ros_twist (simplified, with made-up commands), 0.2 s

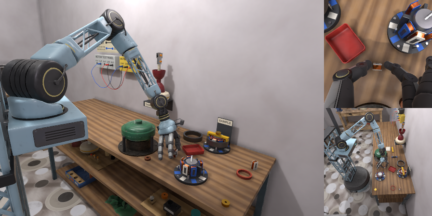R 664 -3 50, 18 -38 -91, -89 -46 1, 32, tips 0 -29 176, 30 124 157, 0 26 178, -30 124 157. Base. Camera 12 -741 583, 57 77 -29, 81 -59 3

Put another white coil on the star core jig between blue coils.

twist: {linear: {x: 0.000, y: 0.000, z: -0.007}, angular: {x: 0.00, y: 0.00, z: 0.00}}
gripper: {position: 0.023}
thumb: {thumb_x: 0.000, thumb_y: 0.012, thumb_z: 0.000}
index: {index_x: 0.000, index_y: 0.000, index_z: 0.000}
middle: {middle_x: 0.000, middle_y: -0.014, middle_z: 0.000}
ring: {ring_x: 0.000, ring_y: 0.000, ring_z: 0.000}
cmd_vel: {linear: {x: 0.000, y: 0.000}, angular: {z: 0.00}}
